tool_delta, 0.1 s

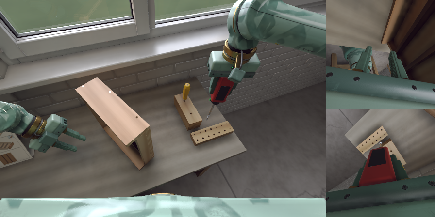R 176 347 313, 1 100 0, -100 0 7, 42. L -308 516 208, 57 82 -3, 64 -42 65, 38. Base. Head 0 55. Camera 703, 0 82 57, 100 0 0

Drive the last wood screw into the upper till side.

R516552463499500493490 L500500500 B500500500 E500500
